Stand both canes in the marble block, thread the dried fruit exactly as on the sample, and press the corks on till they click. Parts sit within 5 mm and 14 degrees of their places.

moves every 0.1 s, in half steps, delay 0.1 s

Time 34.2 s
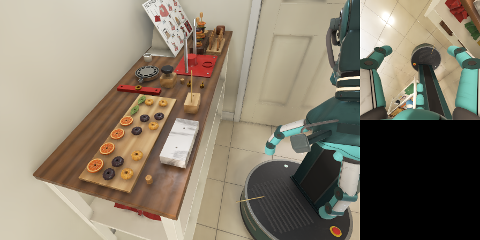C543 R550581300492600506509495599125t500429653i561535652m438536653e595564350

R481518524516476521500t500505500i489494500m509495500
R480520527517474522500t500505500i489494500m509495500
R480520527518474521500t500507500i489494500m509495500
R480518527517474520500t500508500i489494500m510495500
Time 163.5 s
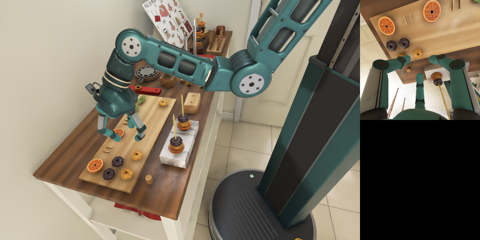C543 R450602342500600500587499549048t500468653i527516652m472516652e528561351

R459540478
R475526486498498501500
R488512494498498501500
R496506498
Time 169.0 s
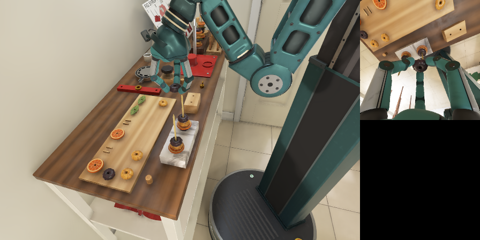C543 R490578367500600500595500532030t500478652i520512652m479512652e550568357

R516508498
R506512498
R502516499
R500520500
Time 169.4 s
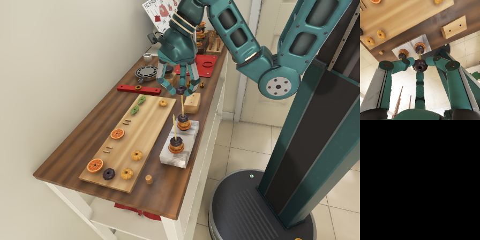C543 R492580366500600500595500532030t500478652i520512652m479512652e554568356

R500524500
R500538500
R500552500
R500566497
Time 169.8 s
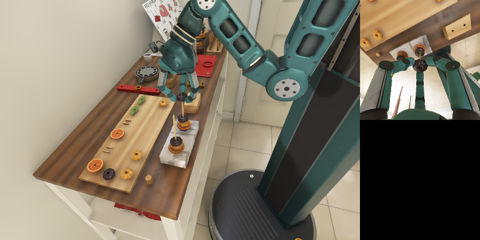C543 R492588366500600500595500532030t500478652i520512652m479512652e559569354

R500570497
R500560497
R499540498
R500520500
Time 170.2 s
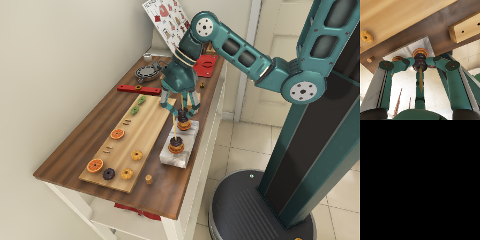C543 R492601366500600500595500532030t500478652i520512652m479512652e566569352

R500506500
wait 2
Rt500505498i494496497m506497498
R500496500t500502499i498499499m502499499
R500484500t500499500i501500500m499500500
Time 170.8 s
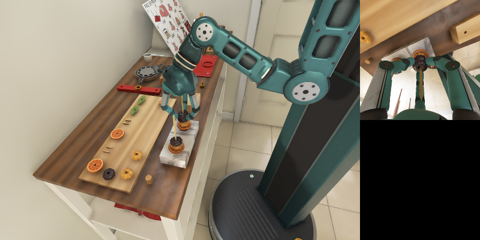C543 R492602366500600500595500532030t500478652i520512652m479512652e566569352

R500468500t500499500i501501500m499501500
R500448500t500498500i502501500m499501500
R500432500t500497500i502501500m498501500
R500424500t500494500i505503500m495503500
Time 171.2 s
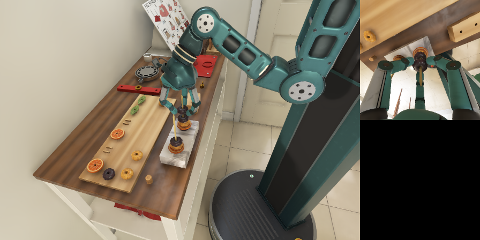C543 R492593366500600500595500532035t500475652i522513652m477513653e561569353

R500426500t500494500m496502500
R500442500
R500462500
R500482500
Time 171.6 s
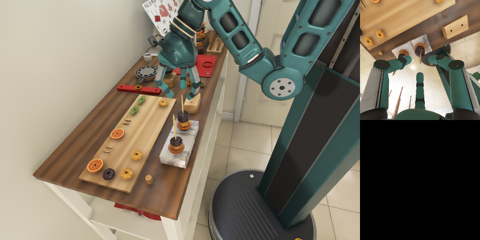C543 R492579366500600500595500532045t500469652i527515652m473515653e552568356

hold
hold
hold
Rt500497501i502501501m497502501
Rt500484504i513508504m486508504
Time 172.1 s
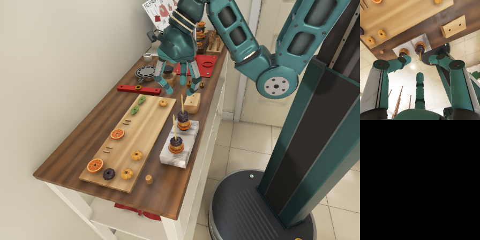C543 R492578366500600500595500532046t500469652i527516652m473516653e552568357

Rt500466504i530517504m470517504
Rt500457501i539523500m461523500
Rt500463497i534520496m466519496
Rt500478496
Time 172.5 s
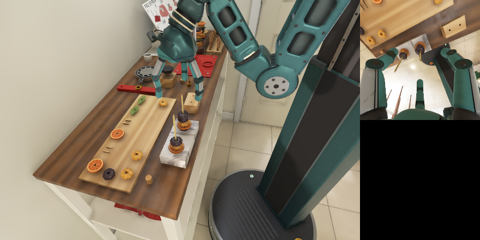C543 R492578366500600500595500532132t500425656i564537655m436537656e552568357

Rt500490497
hold
Rt500498499
Rt500500499
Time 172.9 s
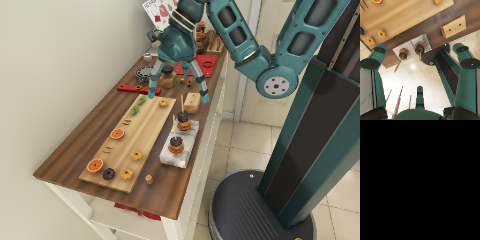C543 R492578366500600500595500532148t500416653i573542652m427542653e552568357

R494500505500502500500t500511500i495497500m504497500
R480500513500506500500t500513500i490494500m509495500
R464502522500512500500t500512500i490494500m510494500
R453506530500516500500t500507500i490494500m509495500
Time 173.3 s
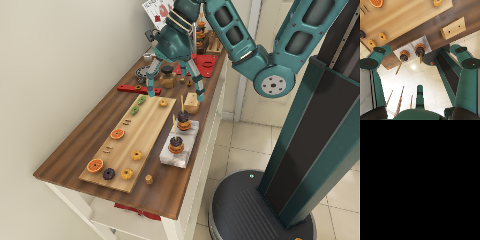C543 R488578368500600500596500527130t500428653i564537653m435537653e548567358

R448516534500516500500t500505500i490494500m509495500
R449526533501516502500t500504500i490494500m509495500
R454534532501516502500t500505500i490494500m509495500
R457536529501516502500t500506500i490494500m509495500
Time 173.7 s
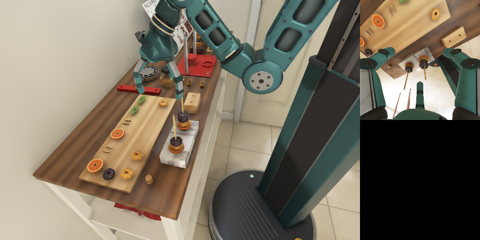C543 R477583376500600500599500515109t500434653i552530653m446531653e543566360

R456538528501514502500t500507500i490494500m509495500
R454538529501514502500t500508500i490494500m509495500
R454538532501516502500t500508500i490494497m510494500
R455538531501516502500t500509500i490494492m510494497
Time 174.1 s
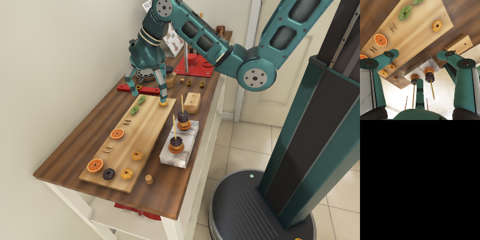C543 R468591382500600500600500504086t500443653i540523652m456525653e539565362

R454538529501514502500t500508500i490494488m510494492
R454538529498514501500t500509500i490494487m510494487
R454538529498514501500t500511494i496498493m510494486
R456538528501516502500t500512490i497498495m504498493
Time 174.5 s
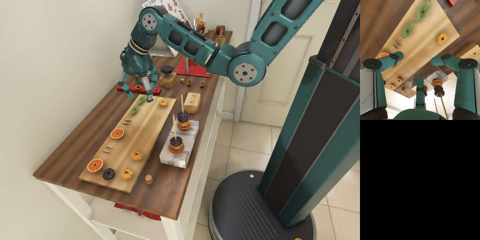C543 R458600389500600499600499493058t500455652i528516638m470517641e534562365

R454538529501516502500t500511487i498499498m503498496
R456536528501514502500t500511491i499499499
R462532526501512502500t500505500i496498498m505497497
R472524519501510502500t500496504i499500500m501500499
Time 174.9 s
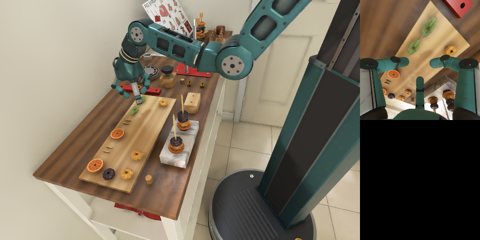C543 R449608395500600500598500482046t500468640i526515637m473515637e527558368

R484514512501506502500t500498499
R492506506t500503494m499501501
Rt500502497i499499500m502499500
Rt500503498i496497498m505497498
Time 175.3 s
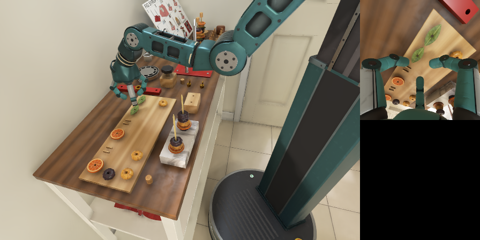C543 R446610397500600500598500480045t500468638i526515637m474515637e525557369

Rt500499500i500500499m501500500
Rt500502497i502501500m498501500
hold
Rt500502499
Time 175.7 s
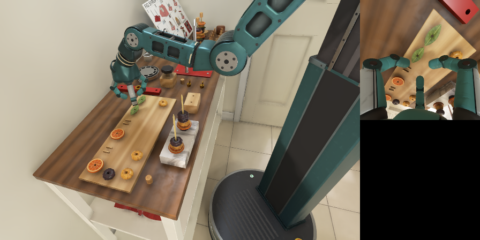C543 R446610397500600500598501480044t500469636i526515636m474515636e525557369

hold
R499506498
R497518500
R494530499
R494540499
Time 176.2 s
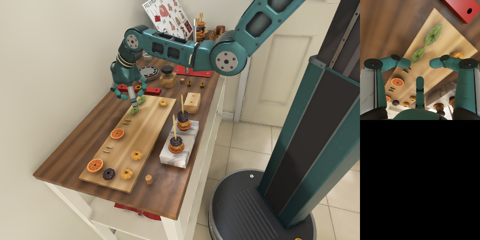C543 R446613397500600500598500480044t500470637i526515636m474515636e524557369

R497546500
R499546498
R500540500
R500530500
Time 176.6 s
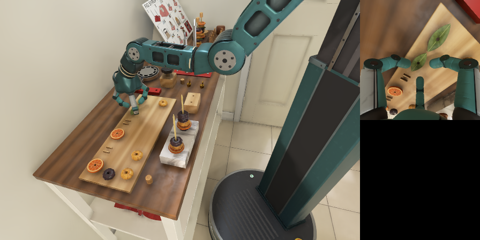C543 R445622397500600500598500480044t500470637i526515636m474515636e523556369

R500520500
hold
R500502500
Rt500499500
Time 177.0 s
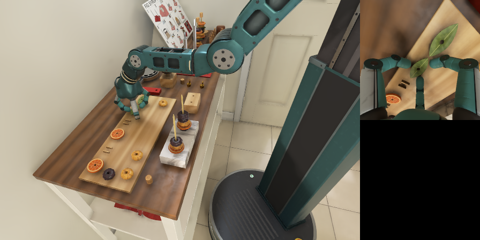C543 R445626397499600500598501480044t500470636i526515636m474515636e523556369

hold
Rt500505500i496498500m504498500
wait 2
Rt500503500i496498500m504498500
Rt500502500i496498500
